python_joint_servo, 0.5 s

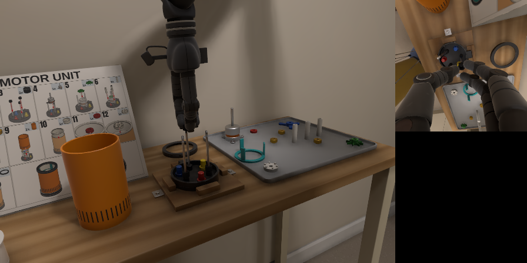R joints 92 28 -112 121 -71 -10 -143, 575 -69 144, -1 0 -100, 81 -58 0, 4, tips 0 -15 176, 15 14 178, -15 8 177. Torso joints 903. Base. Camera 163 308 307, 68 -66 -32, -71 -70 -7
arm.servo_j([1.599, 0.485, -1.959, 2.115, -1.237, -0.167, -2.493])
arm.gripper.move(0.004)
arm.move_thumb(0.000, -0.015, 0.176)
arm.move_index(0.015, 0.014, 0.178)
arm.move_middle(-0.015, 0.008, 0.177)
torso.move(0.903)
base.move(0.000, 0.000, 0.000)

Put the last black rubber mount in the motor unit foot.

arm.servo_j([1.577, 0.480, -1.979, 2.097, -1.217, -0.193, -2.509])
arm.gripper.move(0.000)
arm.move_thumb(0.000, -0.012, 0.175)
arm.move_index(0.015, 0.010, 0.176)
arm.move_middle(-0.015, 0.009, 0.177)
torso.move(0.898)
